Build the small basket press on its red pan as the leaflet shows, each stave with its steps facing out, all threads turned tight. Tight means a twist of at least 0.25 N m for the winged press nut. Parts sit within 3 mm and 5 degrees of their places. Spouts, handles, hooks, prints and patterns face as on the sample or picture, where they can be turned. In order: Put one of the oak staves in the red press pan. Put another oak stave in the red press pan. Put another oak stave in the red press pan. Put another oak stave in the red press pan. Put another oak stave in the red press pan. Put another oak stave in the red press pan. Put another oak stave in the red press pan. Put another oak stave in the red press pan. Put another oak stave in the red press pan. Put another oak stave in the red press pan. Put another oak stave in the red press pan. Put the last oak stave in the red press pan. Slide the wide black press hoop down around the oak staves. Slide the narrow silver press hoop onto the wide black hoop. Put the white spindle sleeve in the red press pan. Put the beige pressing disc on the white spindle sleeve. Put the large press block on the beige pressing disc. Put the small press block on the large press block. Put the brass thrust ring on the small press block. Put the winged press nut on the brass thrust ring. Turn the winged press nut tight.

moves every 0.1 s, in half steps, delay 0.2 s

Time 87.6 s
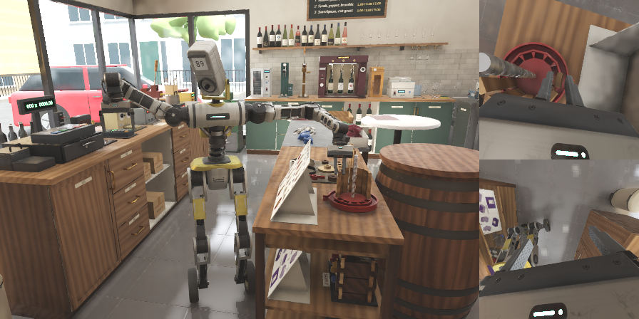C515 R367561607500600500402500482110e349519676 L610616611489585449402500521024e596558708

L504444501500496500500
L510420508500490500500
L522410518500480500500
L539410531500464500500
L549422541500452502500
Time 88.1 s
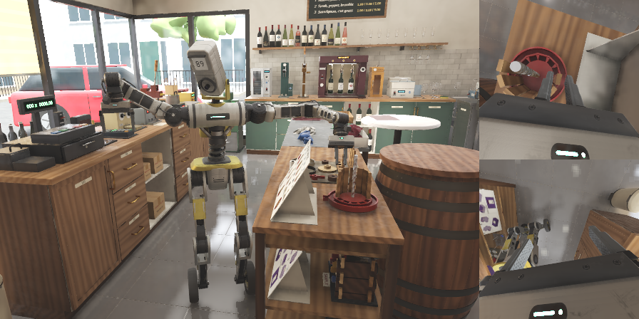C515 R367561607500600500402500482110e349519676 L611602612492585448401500515024e596556709

L553436548500446502500e492486532
L554450552500444500503
L555460556500442500500
L553470560502440500500
L551476561500440500500
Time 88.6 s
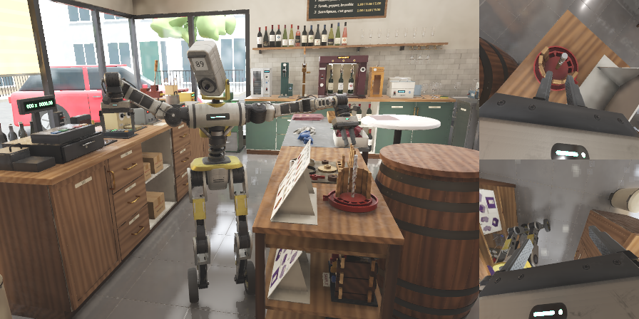C515 R367561607500600500402500482110e349519676 L625584624516585450405500468027e594551718

L548484564500440500500
L546488566500438500500
L544492566500438500500
L543496569500438500500
L541502571500438500503e496496509
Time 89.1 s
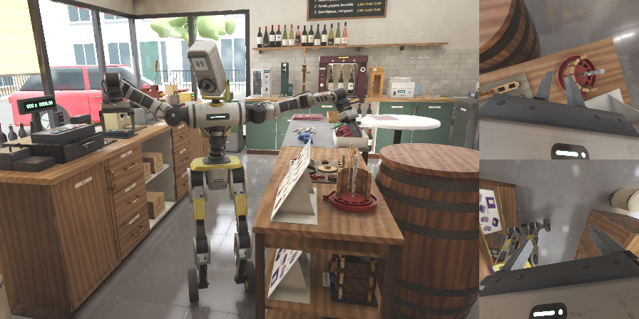C515 R367561607500600500402500482110e349519676 L639578642541585467438500421027e591546725

L537506572500438500500
L533510571500440500500
L532512573502440500500
L530516574502438500500
L526520574500438500500
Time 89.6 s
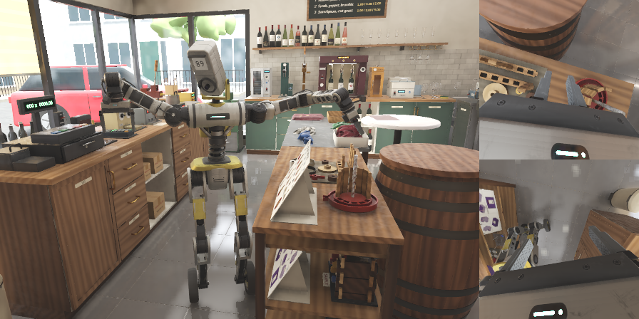C515 R367561607500600500402500482110e349519676 L650580661552585495492499400030e590544727

L524524575500440500500
L522526575500440500500
L517532574500440500500
L515534574500440500500
L512538575500440500500
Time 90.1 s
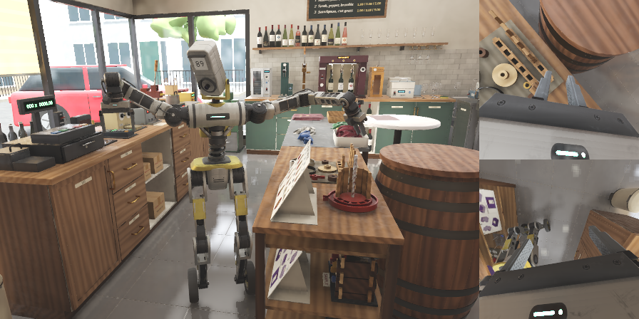C515 R367561607500600500402500482110e349519676 L657586681546585525548500412030e590543726

L509542574500442500500
L507548572500444502500
L507554572500444500500
L504560567502448500500
L500562557500456500500
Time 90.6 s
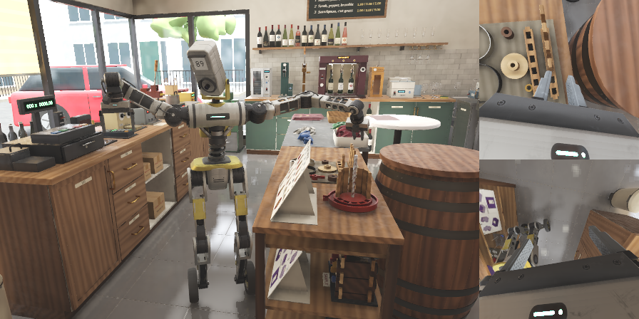C515 R367561607500600500402500482110e349519676 L661598702525586545587500451030e591544724

L498560539500468500500
L500554518
L499548504500496500500
L500540500
L500528500
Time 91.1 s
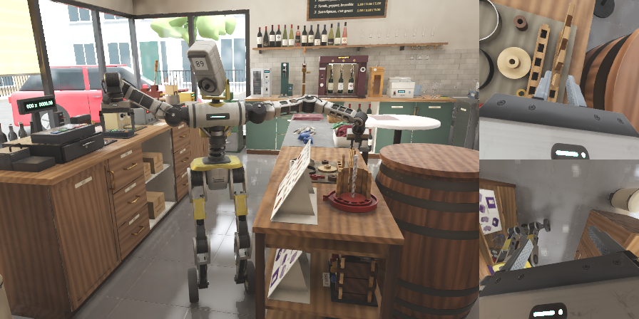C515 R367561607500600500402500482110e349519676 L661614713511585551598500479030e593549719

L500512500
hold
hold
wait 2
L500500500500500500470
hold
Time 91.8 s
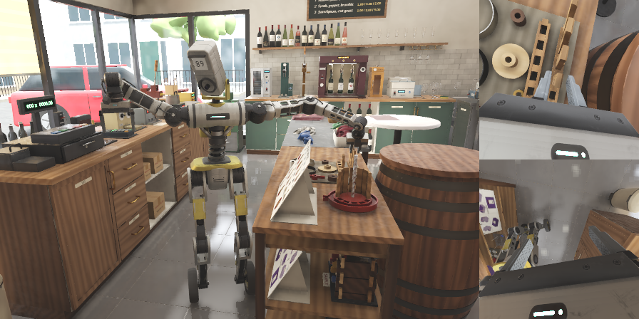C515 R367561607500600500402500482110e349519676 L661619713511585551598500480030e594551717

hold
hold
L500490500
L500472500
L500450498500502500500e495494515
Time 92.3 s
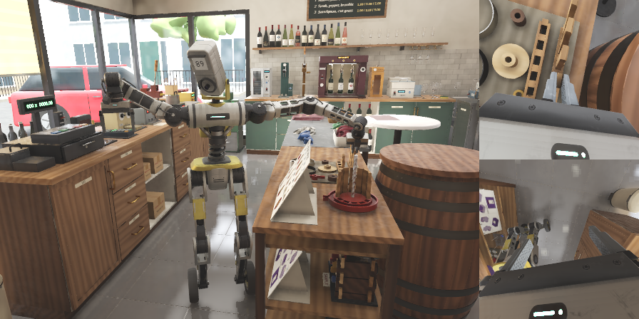C515 R367561607500600500402500482110e349519676 L661619713511585551598500480011e594551717

L497434495
L491416486500508500500
L484398471500518500500
L475392458500528500500
L471398449502538500500
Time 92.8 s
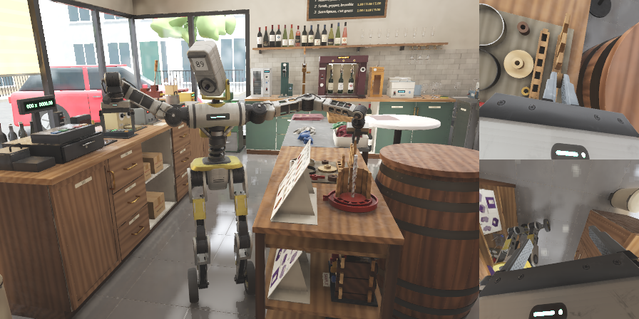C515 R367561607500600500402500482110e349519676 L660601711513585550597500474011e592548721

L470410443502548500500
L469424439500554502500e479454519
L471434439500558502500e477450517
L471444439500560500500
L471452439498562500500
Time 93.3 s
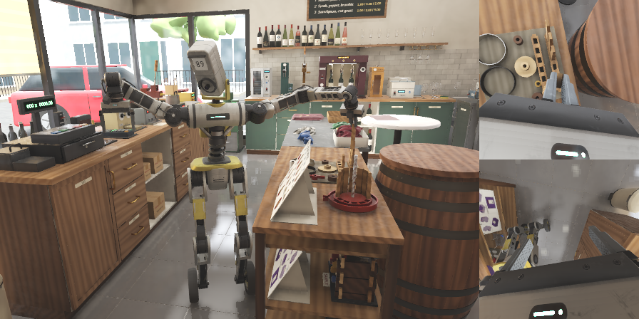C515 R367561607500600500402500482110e349519676 L651576696533585541578500437011e588538728

L471458441498564502500
L471464441500564500500
L471468441500564500500
L471472441500564500500
L471476441498566500500
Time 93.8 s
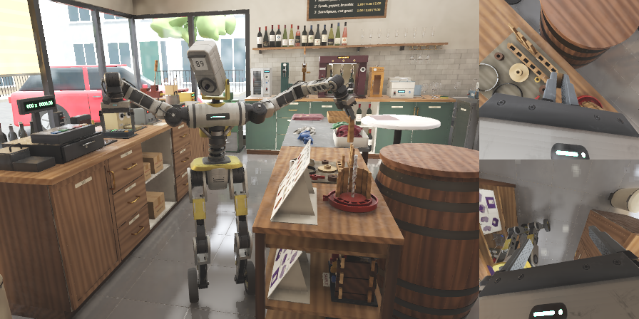C515 R367561607500600500402500482110e349519676 L643563679550585515528500404011e583532733

L469480439500566500500
L467484439500566500500e507522503
L467488439500566502500
L465490440500566502500
L464492436500564500500
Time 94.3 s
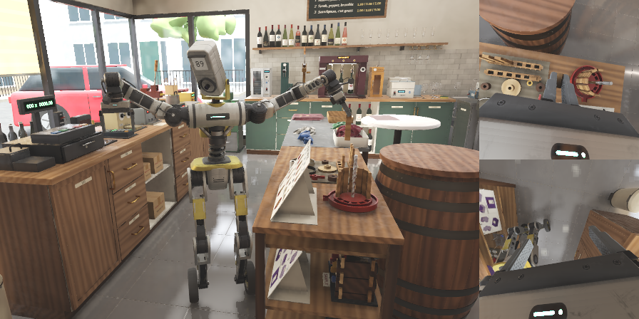C515 R367561607500600500402500482110e349519676 L634558663550585483466500406011e583535736

L462496434500564500500
L459502433500564500500
L455508430500564500500
L451516422498558500500
L449526413498546500500
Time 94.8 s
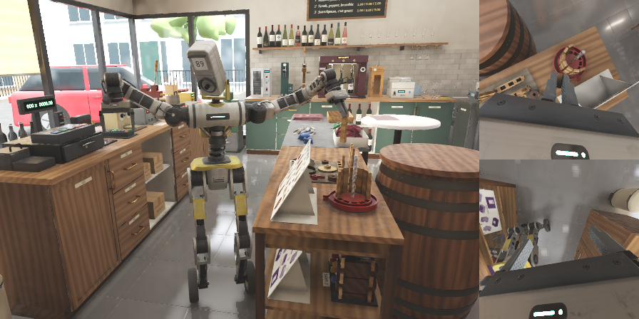C515 R367561607500600500402500482110e349519676 L623557645530585458418501442011e587541732

L448542405500528500500
L449558400500512500500
L456570405
L464578416500500500500
L475584428
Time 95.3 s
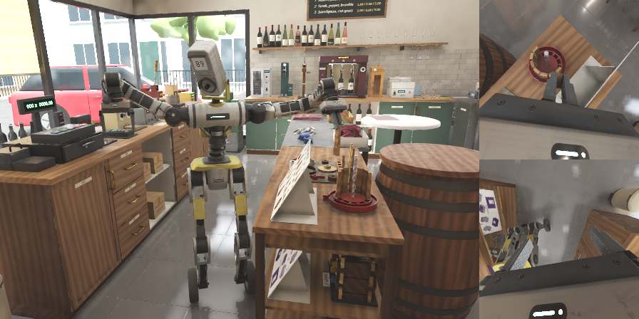C515 R367561607500600500402500482110e349519676 L608568620516585450405500469011e594550715

L483590438
L496592452
L507592464
L518588478
L529578494
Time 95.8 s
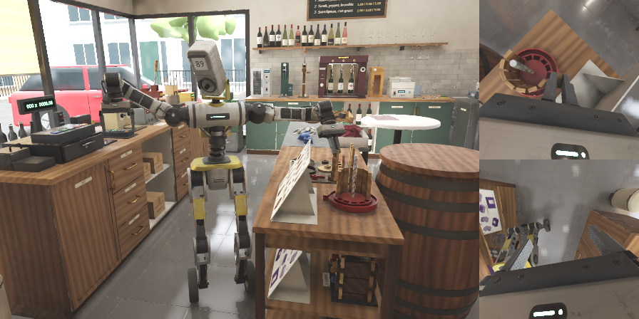C515 R367561607500600500402500482110e349519676 L603592603516585451405500469011e596562701

L533560503
L528542508
L520524506
L509510504
hold
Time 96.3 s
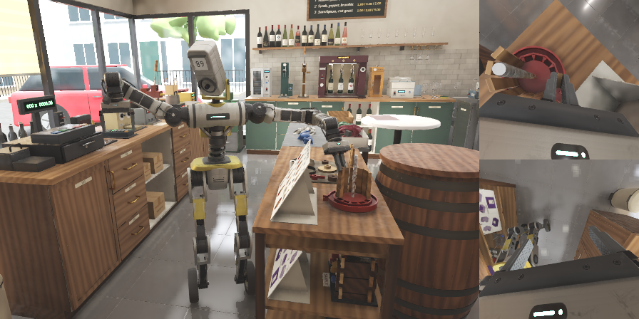C515 R367561607500600500402500482110e349519676 L610609602516585450405500469011e596565701

hold
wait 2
L498506502
L498512502
L500518502
L500520500
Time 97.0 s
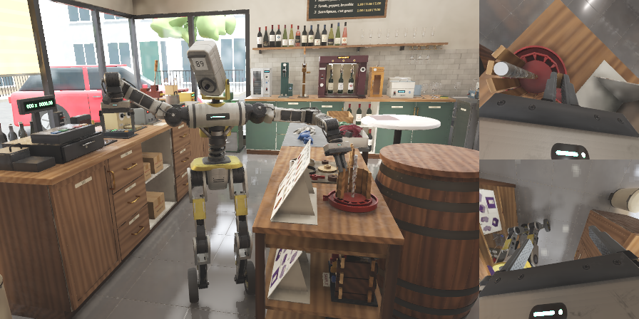C515 R367561607500600500402500482110e349519676 L611610602516585450405500469011e596564702

L500520500
L500518500
L500510500
hold
hold
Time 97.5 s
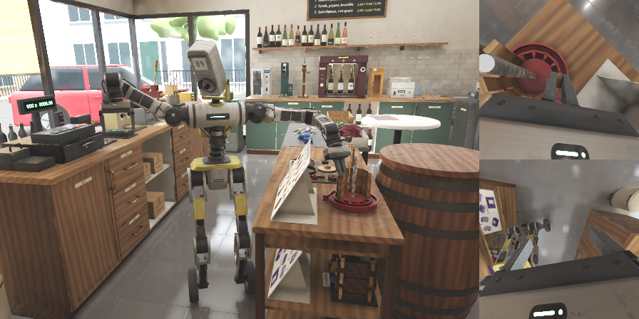C515 R367561607500600500402500482110e349519676 L611615603516585450405500469011e596565702

L500502502500500500513
hold
L500500500
hold
L500488498
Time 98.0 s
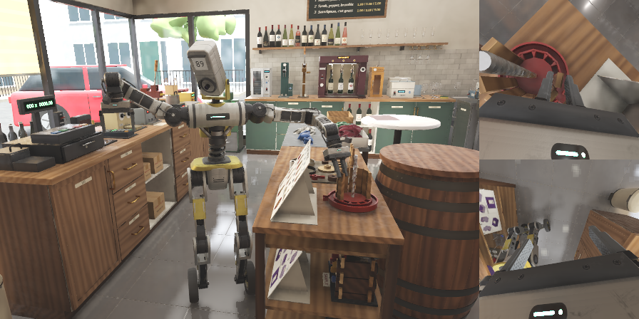C515 R367561607500600500402500482110e349519676 L611616603516585450405500469024e596565702

L500472500
L499452504500498500500
L500434508500496500500
L503420524500488500500
L508412547500474500500
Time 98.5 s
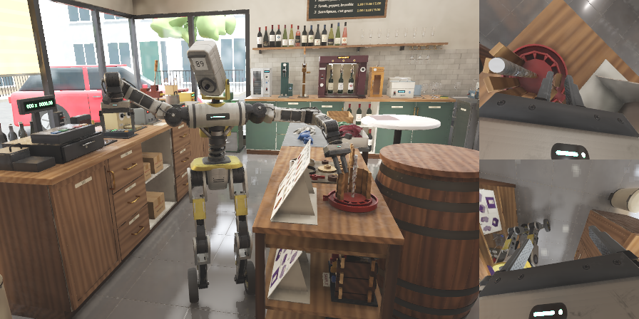C515 R367561607500600500402500482110e349519676 L611610603517585450405500468024e596564702

L512414567500462500500
L517426580500454500500e489444555
L521442590500450502503e482442561
L524456595500448502500e478446560
L526466597502446500500
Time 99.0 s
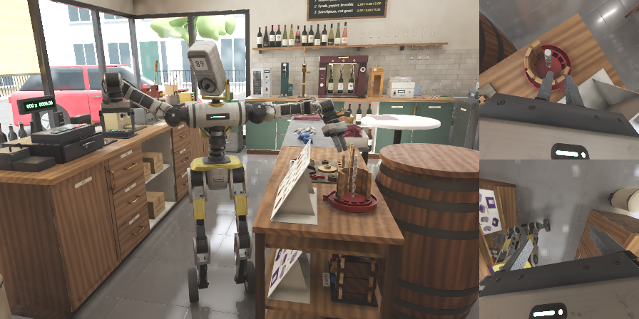C515 R367561607500600500402500482110e349519676 L614588617530585456417500444024e595552712

L529474598500444500500
L531482598500444500500
L531488598500444500500
L533494597500442502500
L534498597502442502500
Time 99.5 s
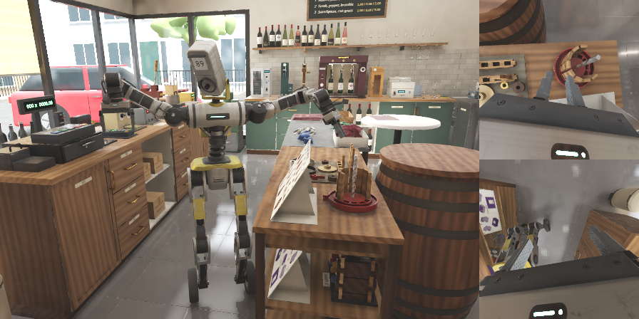C515 R367561607500600500402500482110e349519676 L622579644547585476456500410027e588538728

L536504595502444500503
L538508594502444500500
L538512594500444500500
L538518592500444500500
L541522591500444500500e496500503
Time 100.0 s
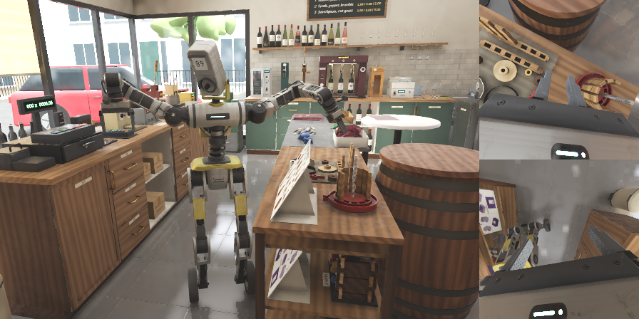C515 R367561607500600500402500482110e349519676 L632579670552585505509500400030e581531736

L543526589502444500500
L543532587502444500500
L542536585500444500500
L544540583500446500500
L545544580502448500500
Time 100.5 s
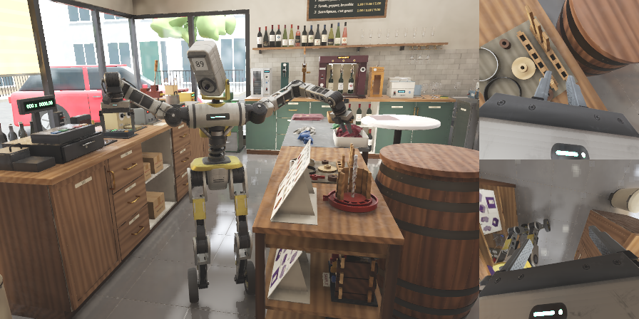C515 R367561607500600500402500482110e349519676 L644586695542585531559500419030e580530737

L546550576500448500500
L548556572500448500500
L544562564502454500500
L540566553502462500500
L530562537500474498500
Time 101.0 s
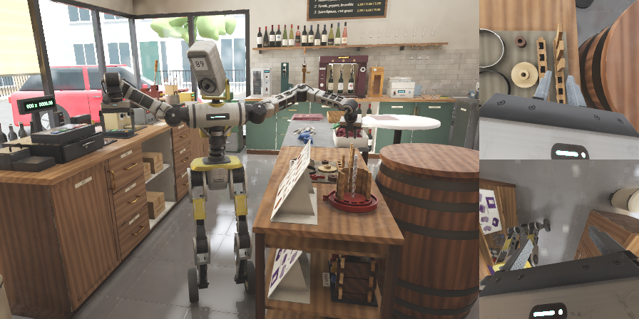C515 R367561607500600500402500482110e349519676 L657599717521586547591500459030e586536730

L516558517500486498500
L505550503
L502542498
L500530498
hold
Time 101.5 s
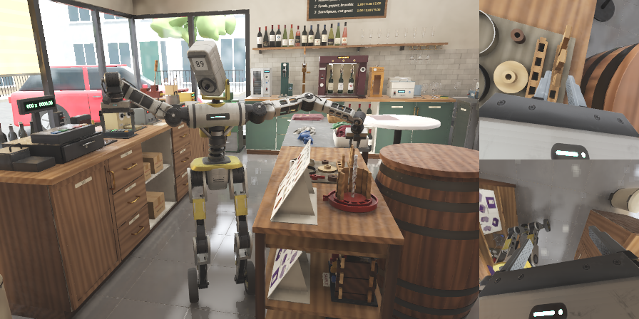C515 R367561607500600500402500482110e349519676 L663615725511585551598500480030e593547721

L500502500
hold
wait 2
L500500500500500500470
hold
hold
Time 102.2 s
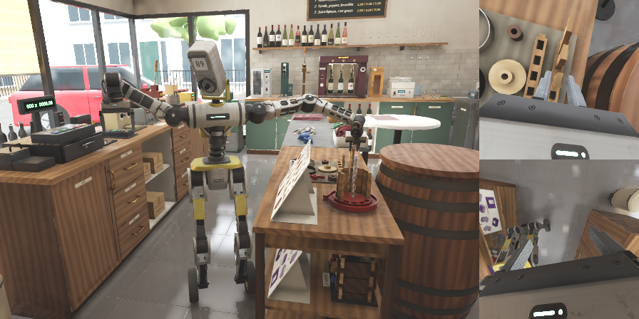C515 R367561607500600500402500482110e349519676 L663619725511585551598500479030e593548720

hold
L500490500
L500472500
L503452495500502500500
L507440484500504500500e497494507
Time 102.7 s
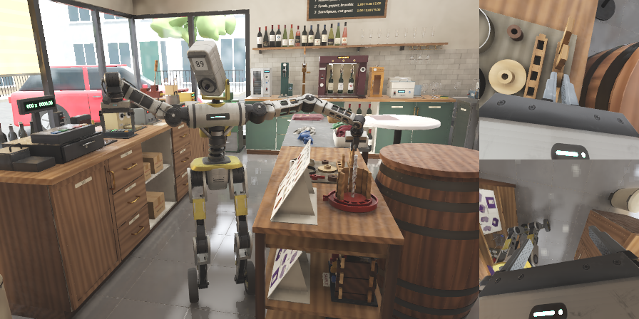C515 R367561607500600500402500482110e349519676 L663618725511585551598500479011e593548720

L515434462500510500500
L527430433500518500500
L532432416500522500500
L530442410502524500500
L526452417502524500500
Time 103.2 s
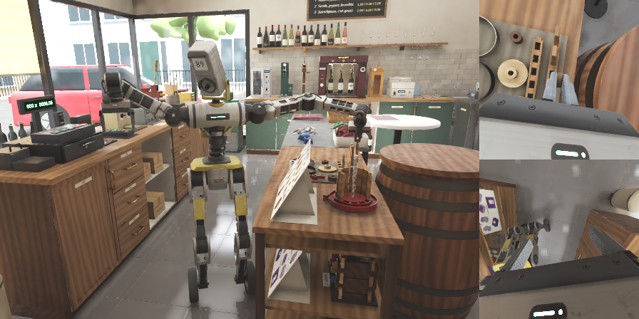C515 R367561607500600500402500482110e349519676 L667601717515585550596500471011e593547719

L518464429500522500500
L514468430500522500500e507540435
L513464418502524500500e506522421
L514458401502530500500e501500414
Re500502500 L512450383500536498500e496480413
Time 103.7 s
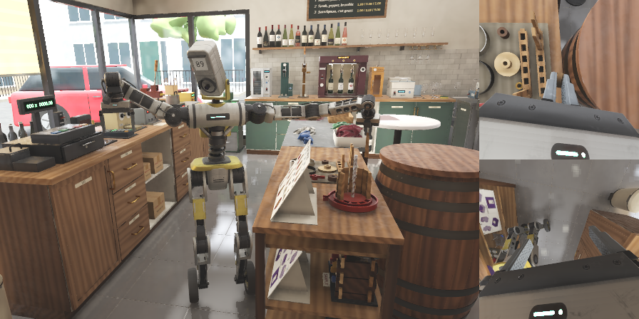C515 R367561607500600500402500482110e349519676 L672589695525586545588500452011e596559703

Re500500498 L505450376500538498500e490464424
L499456380500540498500e491460437
L493460379500542500500e484462444
L485464380500542500500e484466450
L477468380500542498500e486472462
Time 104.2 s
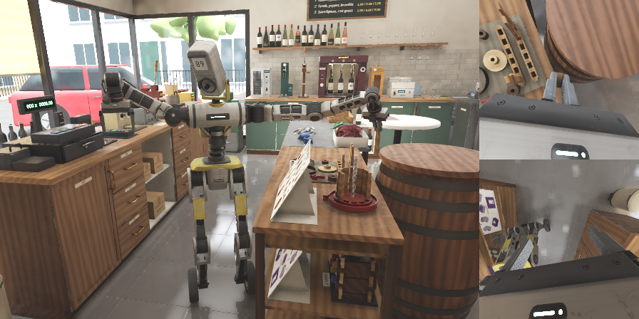C515 R367561607500600500402500482110e349519676 L673577665538585535567500426011e594554682

L470474384498542500500e485476468
L462480385498544500500e490488471
L456484387500546500500e489498476
L447490391500546500500e494504479
L437496395500546500500e497506486
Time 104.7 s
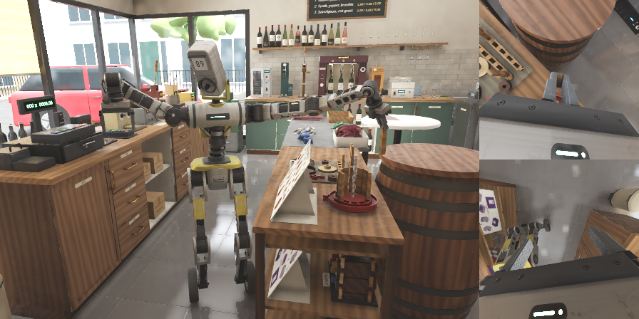C515 R367561607500600500402500482110e349519676 L665569632550585517533500405011e590547671

L431504402498546500500e501512494
L426510407498546500500
L419518413500544500500
L412526420500544502500
L408536431500544502500
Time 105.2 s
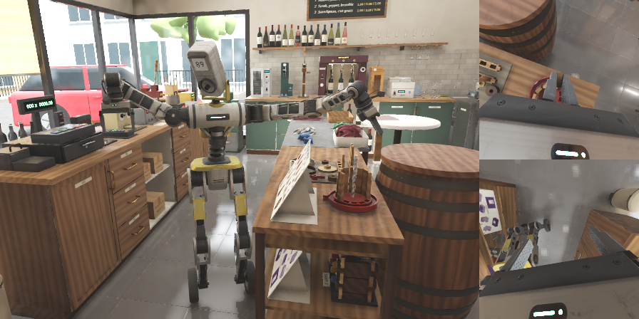C515 R367561607500600500402500482110e349520676 L647568605553585494489500401011e589549668

L405548444498544500500
L408562458498542500500
L417576476500538502500
L436584497500530502500
L461590516500522502500
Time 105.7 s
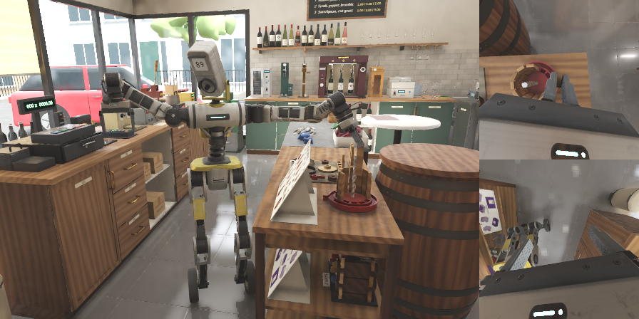C515 R367561607500600500402500482110e349520676 L621580587546585473450500414011e591557670

L486588531500516502500
L508580537500510500500
L519564535
L520544528
L516526519
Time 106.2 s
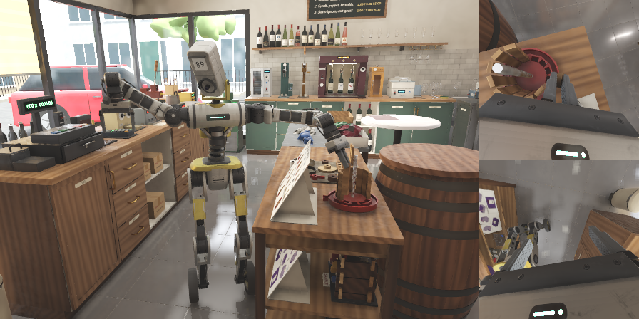C515 R367561607500600500402500482110e349520676 L613603592539585465433500425011e595564683

hold
L502502502
hold
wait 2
L500506498
L500514498
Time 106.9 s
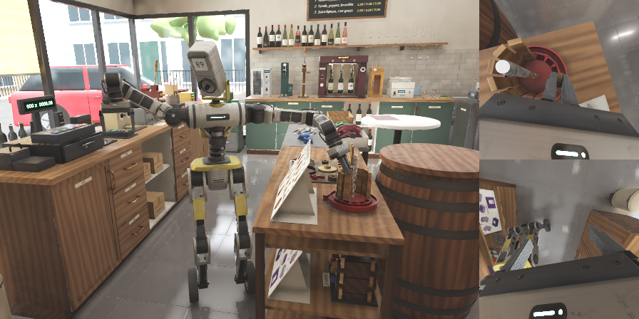C515 R367561607500600500402500482110e349520676 L616610596539585465433500426011e595564688

L500518500
L500520500
L498520500
L498518500
L500510500
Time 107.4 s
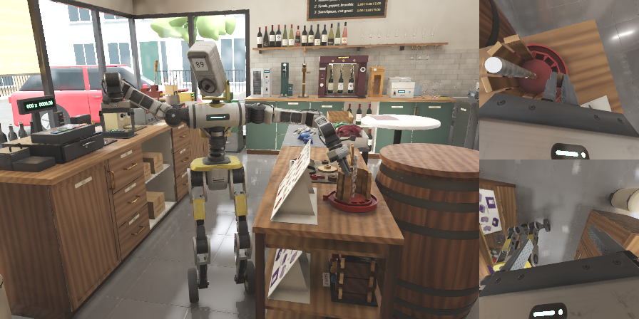C515 R367561607500600500402500482110e349520676 L616614596539585465433500426011e595565687

L500504500
hold
hold
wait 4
L500502500500502502513
hold
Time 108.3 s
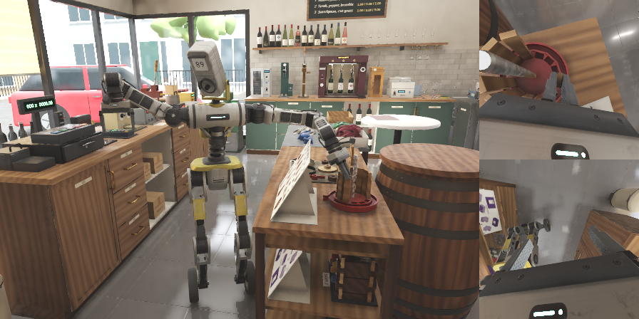C515 R367561607500600500402500482110e349520676 L616616596539585465433500426011e595566687

hold
hold
L500488500
L500468500
L500450510500496500500
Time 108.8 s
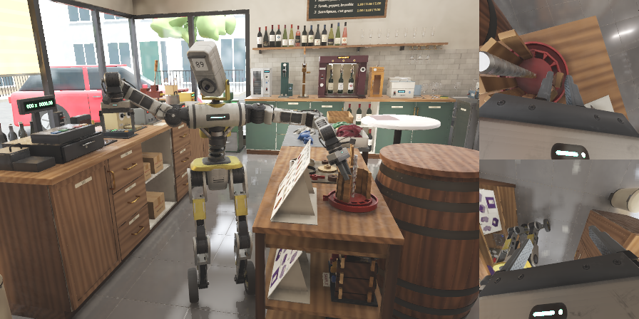C515 R367561607500600500402500482110e349520676 L616616596538585465433500426024e595566688

L501444526500490500500
L506452548500482500500
L508460568500472500500
L512470585500466500500
L515474601500460500500
